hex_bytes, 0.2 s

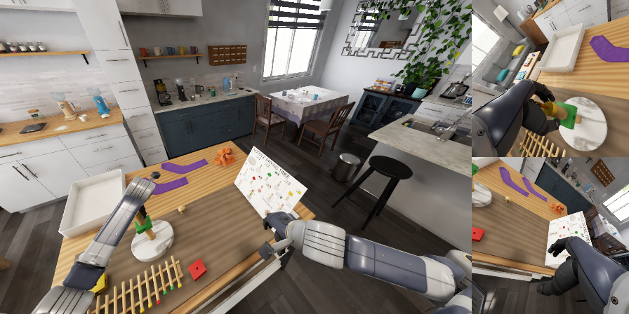R 122 516 243, 0 100 0, -26 0 97, 70, tips 15 5 125, 24 90 126, 6 89 125, -10 40 66, -22 39 60. L -412 595 378, 0 100 1, 98 0 -21, 37, tips 15 -20 124, 24 -73 125, 6 -73 125, -10 -41 66, -22 -39 60. Base. Head 0 37. Camera 1707, 0 61 79, 100 0 0

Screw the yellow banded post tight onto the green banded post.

80080080080080080046A8008008008008008008008008008008008008008008008037F98037FD7FF758B637FD7C6800800841800800841801800800800800800800800800800800800
